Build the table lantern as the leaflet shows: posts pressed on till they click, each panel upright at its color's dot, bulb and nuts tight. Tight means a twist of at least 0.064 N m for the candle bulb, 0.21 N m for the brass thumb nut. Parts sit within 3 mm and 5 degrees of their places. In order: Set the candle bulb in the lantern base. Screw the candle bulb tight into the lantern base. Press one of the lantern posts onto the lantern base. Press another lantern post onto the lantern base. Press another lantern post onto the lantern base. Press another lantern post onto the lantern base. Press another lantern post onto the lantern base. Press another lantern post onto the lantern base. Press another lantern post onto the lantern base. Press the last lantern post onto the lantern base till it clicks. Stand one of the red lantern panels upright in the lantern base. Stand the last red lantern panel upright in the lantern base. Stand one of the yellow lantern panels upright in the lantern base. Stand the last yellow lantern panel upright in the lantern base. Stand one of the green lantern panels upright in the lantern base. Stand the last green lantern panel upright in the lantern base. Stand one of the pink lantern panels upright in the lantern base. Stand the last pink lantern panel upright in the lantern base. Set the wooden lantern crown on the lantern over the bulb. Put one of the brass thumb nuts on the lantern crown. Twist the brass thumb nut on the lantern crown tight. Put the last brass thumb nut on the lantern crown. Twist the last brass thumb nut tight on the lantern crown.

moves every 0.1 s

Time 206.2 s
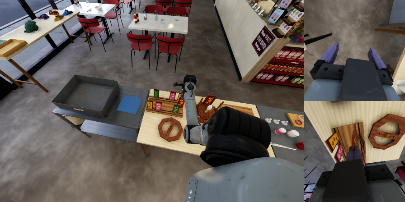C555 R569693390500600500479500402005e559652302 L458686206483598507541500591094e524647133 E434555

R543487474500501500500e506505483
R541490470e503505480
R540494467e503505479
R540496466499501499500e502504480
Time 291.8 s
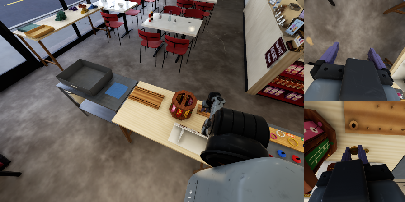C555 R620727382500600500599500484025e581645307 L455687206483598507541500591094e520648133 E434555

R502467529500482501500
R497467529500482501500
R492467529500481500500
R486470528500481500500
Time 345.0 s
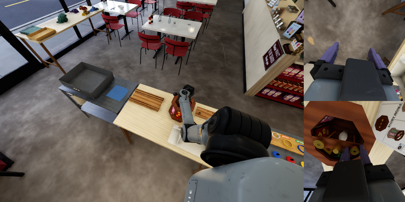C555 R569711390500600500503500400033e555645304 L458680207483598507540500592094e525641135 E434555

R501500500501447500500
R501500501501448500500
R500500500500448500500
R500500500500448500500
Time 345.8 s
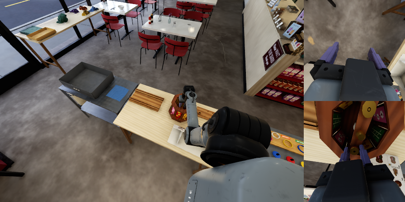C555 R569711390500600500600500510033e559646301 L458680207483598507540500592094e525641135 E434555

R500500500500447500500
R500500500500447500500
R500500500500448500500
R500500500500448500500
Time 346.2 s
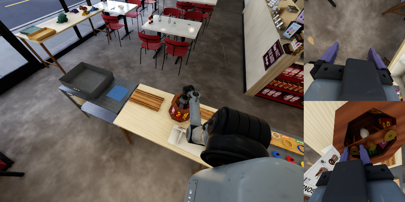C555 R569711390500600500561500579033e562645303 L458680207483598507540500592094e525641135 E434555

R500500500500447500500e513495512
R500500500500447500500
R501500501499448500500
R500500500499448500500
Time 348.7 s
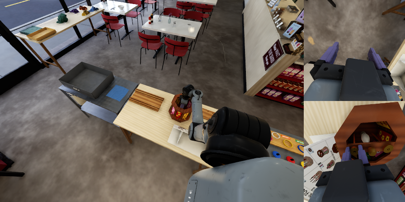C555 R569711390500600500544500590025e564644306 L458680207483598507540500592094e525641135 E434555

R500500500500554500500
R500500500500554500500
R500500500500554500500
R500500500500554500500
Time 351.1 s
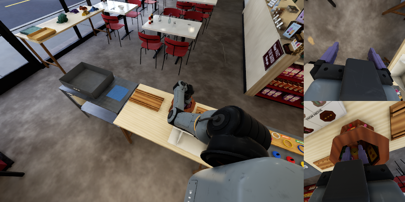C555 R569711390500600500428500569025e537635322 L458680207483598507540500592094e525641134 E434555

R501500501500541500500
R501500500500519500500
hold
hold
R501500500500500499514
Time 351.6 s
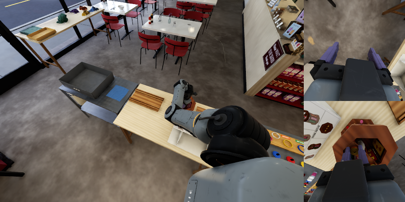C555 R569711390500600500450500586025e534632325 L458680207483598507540500592094e525641135 E434555

R501500500500500499508
hold
hold
hold
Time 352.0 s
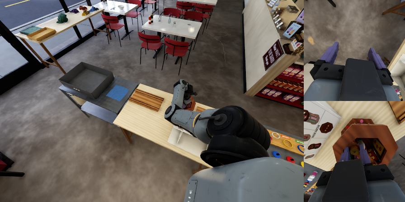C555 R569711390501600500450500586033e533632325 L458680207483598507540500592094e525641135 E434555

hold
R500499501500496500500
R500499501500477500500e509508494
R500500500500457500500
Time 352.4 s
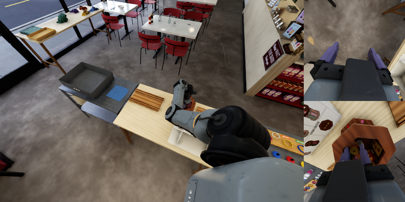C555 R569711391501600500437500578033e535633324 L458680207483598507540500592094e525642135 E434555

R500501499500449500500
R499500500500447501500e519513484
R499501500500447501500
R500501499500447500500
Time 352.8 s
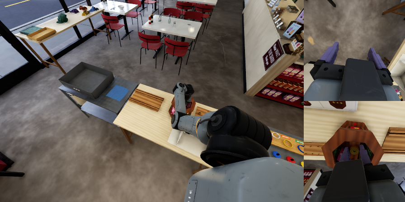C555 R569711390500600500400500508033e543639318 L458680207483598507540500592094e525641135 E434555

R500500500500447500500
R500500500500447500500
R500500499500447501500
R500500500500448501500
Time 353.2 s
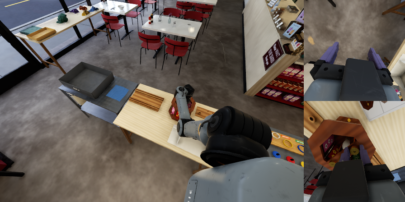C555 R569711390500600500427500432033e550643310 L458680207483598507540500592094e525641135 E434555

R500500500501448500500
R500500500501447500500
R500500500500447501500
R500500500500448501500
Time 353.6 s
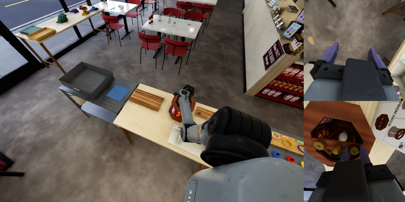C555 R569711390500600500499500400033e554645305 L458680207483598507540500592094e525641135 E434555

R500500500500448500500
R500500500500448500500
R500500500500448500500
R500500500500447500500
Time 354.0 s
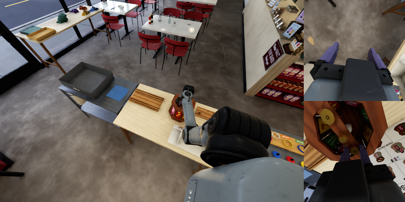C555 R569711390500600500572500431033e557646302 L458680207483598507540500592094e525641135 E434555

R501500500500447501500
R500500500500447501500
R500500500500448500500
R500500500500448500500
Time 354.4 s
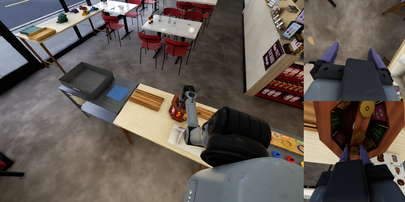C555 R569711390500600499600500505033e559646301 L458680207483598507540500592094e525641135 E434555

R500500501500447501500
R500500500500447500500
R500500500500448500500e510497508
R500500500500448500500
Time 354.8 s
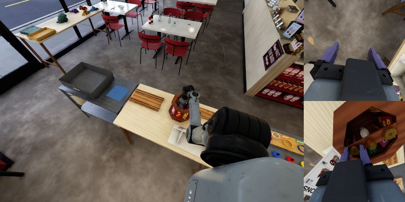C555 R569711390501600500564500577033e562645303 L458680207483598507540500592094e525641135 E434555

R500499501500447501500
R500500500499447501500
R501500500500448500500
R500500500500448500500
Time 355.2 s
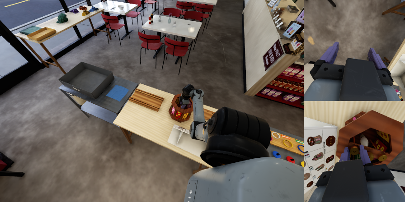C555 R570711390501600500488500599033e568643308 L458680207483598507540500592094e525641135 E434555

R500500500500448500500
R500500501500447500500
R500500500499447500500
R500500500499452501500e520488511
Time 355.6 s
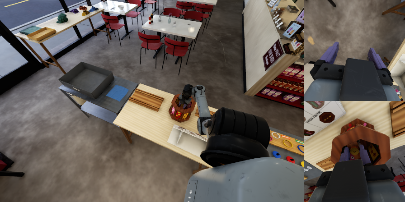C555 R569711390501600500419501559033e578638314 L458680207483598507540500592094e525641135 E434555

R500500500500470501500
hold
hold
hold
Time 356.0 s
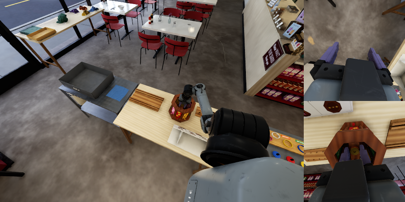C555 R569711390500600501406500535033e581636315 L458680207483598507540500592094e525641135 E434555

hold
hold
R500500500500500500467
hold
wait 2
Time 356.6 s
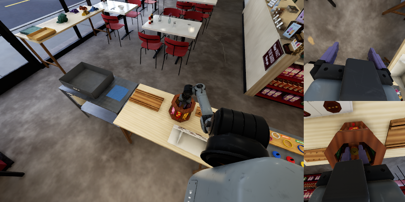C555 R569711390500600501406500535026e581636315 L458680207483598507540500592094e525641135 E434555

hold
hold
R500500500500513500500
R500500500500535500500
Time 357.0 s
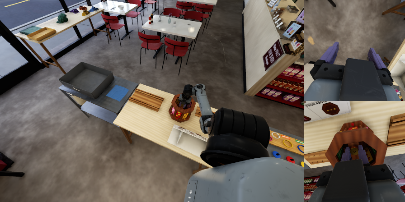C555 R569711390500600500413500550026e580637315 L458680207483598507540500592094e525641135 E434555

R500500500500549500500e477512490
R500500500500553500500
R500500500500554500500
R500500500500555500500
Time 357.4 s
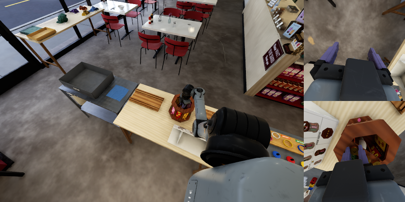C555 R569711390500600500477500597025e570642310 L458680207483598507540500592094e525641135 E434555

R500500500500555500500
R500500500500554500500
R500500500500554500500
R500500500500554500500
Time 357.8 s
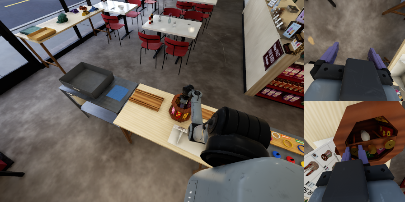C555 R569711390500600500557500582025e564645305 L458680207483598507540500592094e525641135 E434555

R500500500500555500500
R500500500500555500500
R500500500500554500500
R500500500500554500500
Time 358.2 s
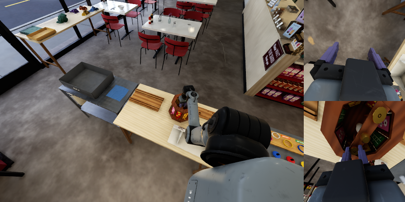C555 R569711390500600499599500513025e560646302 L458680207483598507540500592094e525641135 E434555

R500500500500555500500
R500500500500554500500
R500500500500554500500
R500500500500554500500
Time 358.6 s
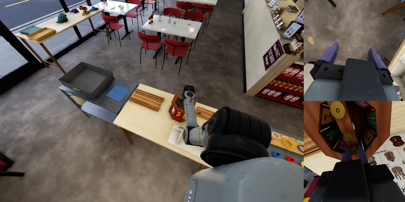C555 R569711390499600499576500435025e557646301 L458680207483598507540500592094e525641135 E434555

R500500500500554500500
R500500500500554500500
R500500500500554500500
R500500500500554500500
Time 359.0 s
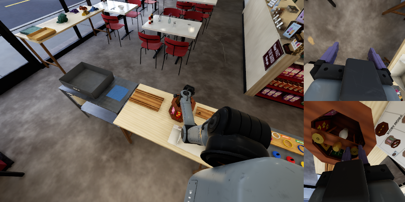C555 R569711390499600500502500400025e555646304 L458680207483598507540500592094e525641135 E434555

R500500500500553500500
R500500500500554500500
R500500500500554500500
R500500501500554500500
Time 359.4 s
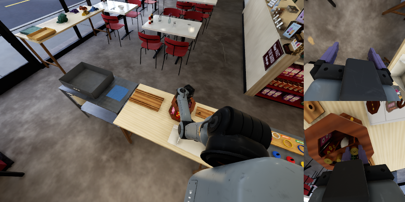C555 R569711390500600500427500432025e551644309 L458680207483598507540500592094e525641135 E434555

R500500501500554500500
R500500501500554500500
R500500501500554500500e482489517
R500500501500554500500
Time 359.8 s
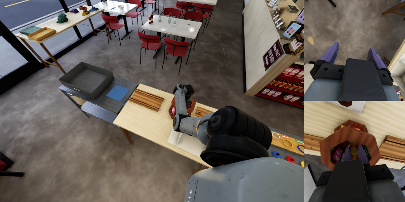C555 R569711390500600500400500508025e544640316 L458680207483598507540500592094e525641135 E434555

R501500501500554500500
R501500501500554500500e481487517
R501500500500541500500
R501500500500519500500
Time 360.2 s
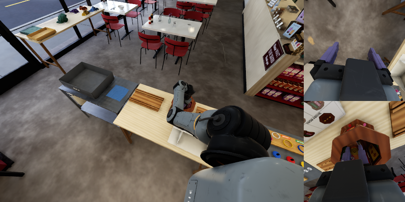C555 R569711390500600500428500569025e536634323 L458680207483598507540500592094e525641135 E434555

hold
hold
R501500500500500500514
R501500500500500500508
hold
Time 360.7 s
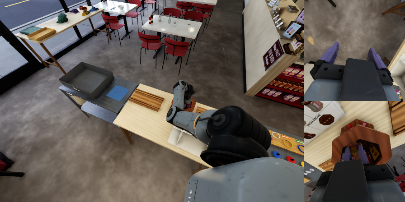C555 R569711390500600500429500570033e536634323 L458680207483598507540500592094e525641135 E434555

hold
R500500501500496500500
R499500501500477500500
R500500500500457500500
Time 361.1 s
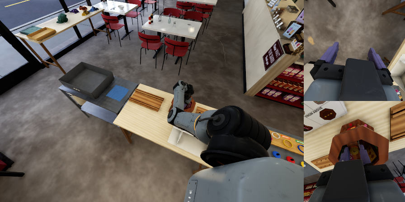C555 R569711391500600500414500551033e537635323 L458680207483598507540500592094e525641135 E434555

R500500499500449500500e519514483
R500500500500447500500
R500501500500447500500
R500500500501448500500
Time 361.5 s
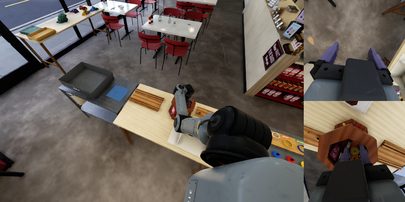C555 R570711391500600500404500472033e545640316 L458680207483598507540500592094e525641135 E434555

R499500499500447500500
R499500499500447501500
R500500501500447501500
R500500500500448500500
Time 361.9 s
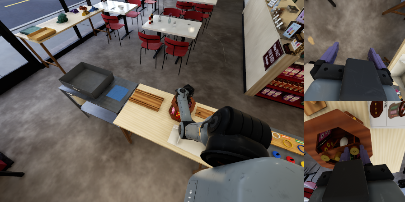C555 R569711390500600500455500410033e552644308 L458680207483598507540500592094e525641135 E434555

R500500500500448500500
R500500500501448501500
R500500500500447501500
R500500500500447500500
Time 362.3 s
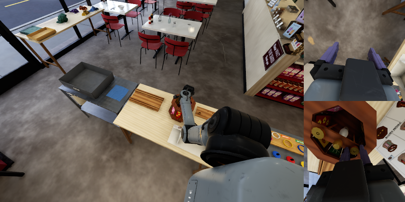C555 R569711390500600499535499406033e555645304 L458680207483598507540500592094e525641135 E434555

R501500500500448500500
R500500500500448501500
R500500500500447501500
R500500500500448500500
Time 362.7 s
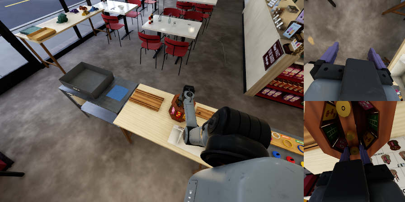C555 R569711390500600499592500462033e557646301 L458680207483598507540500592094e525641135 E434555

R500500500500448500500
R500500501500447501500
R500500500500447501500
R500500500500448500500
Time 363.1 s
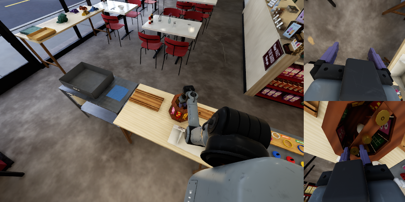C555 R569711390500600499591500541033e559646302 L458680207483598507540500592094e525641135 E434555

R500500500500448500500
R501500500500447500500e510496508
R501500500500447500500
R500500500500448501500
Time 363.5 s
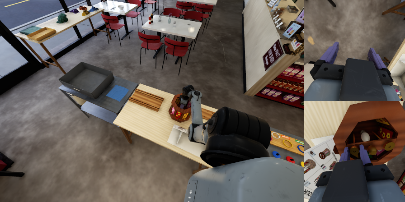C555 R570711390501600500532500595033e564645304 L458680207483598507540500592094e525641135 E434555

R499500500500448501500
R500500500500447500500
R501500500500447500500
R500500501500447500500
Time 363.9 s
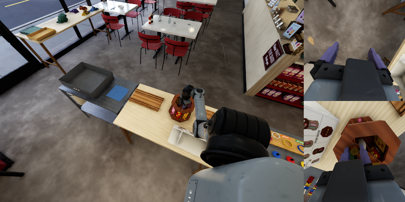C555 R569711390501600501453500588033e570642309 L458680207483598507540500592094e525641135 E434555

R500500500499448500500
R500500500499448500500
R500500500500448501500e523487512
R500500500500451501500
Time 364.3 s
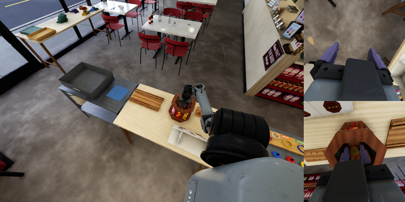C555 R569711390500600501404500527033e581636315 L459680207483598507540500592094e525641135 E434555

R500500499500470500500
R500499500500490500500
hold
hold
R500500501500501500467
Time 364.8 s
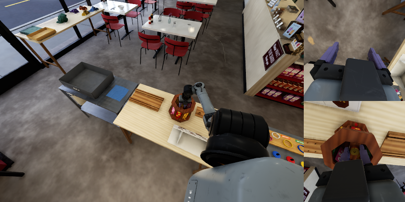C555 R569711390500600501400500509033e585634317 L458680207483598507540500592094e525641135 E434555

hold
R500500500
hold
hold
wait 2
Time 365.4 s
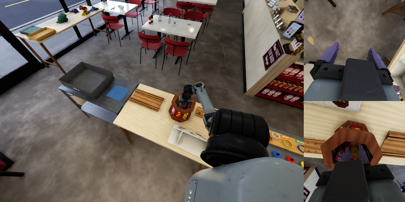C555 R569711390500600501400500510026e584634317 L458680207483598507540500592094e525641135 E434555

hold
R500500500500504500500
R500500500500523500500e489507496
R500500500500542500500
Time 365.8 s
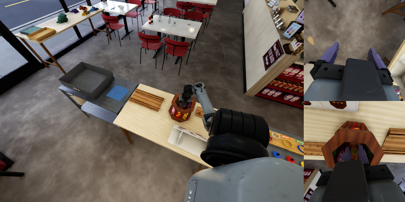C555 R569711390500600500403500525026e582635316 L458680207483598507540500592094e525641135 E434555

R500500501500551500500e476513490
R500500501500553500500
R500500500500553500500
R500500500500553500500
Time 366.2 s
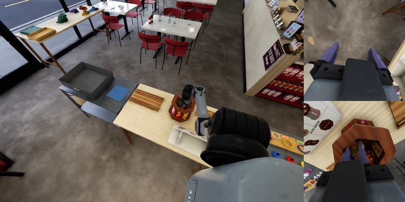C555 R569711390501600500450500587025e572641311 L458680207483598507540500592094e525641135 E434555

R500500500500553500500
R500500500500553500500
R500500500501553500500
R500500500501552500500
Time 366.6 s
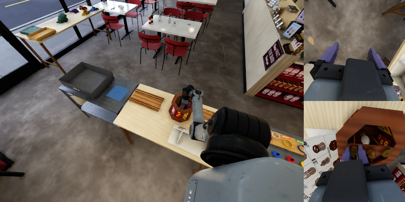C555 R569711390501600500529500596025e565644306 L458680207483598507540500592094e525641134 E434555

R500500500500553500500
R500500500500553500500
R500500500500553500500
R500500500501552500500
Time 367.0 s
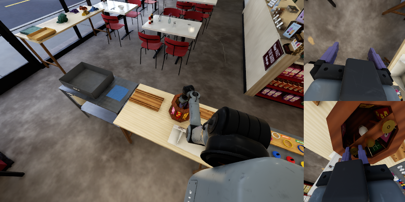C555 R569711390500600499590500544025e561646303 L458680207483598507540500592094e525641135 E434555

R500500500501552500500
R500500500500553500500
R500500500500553500500
R500500500500553500500
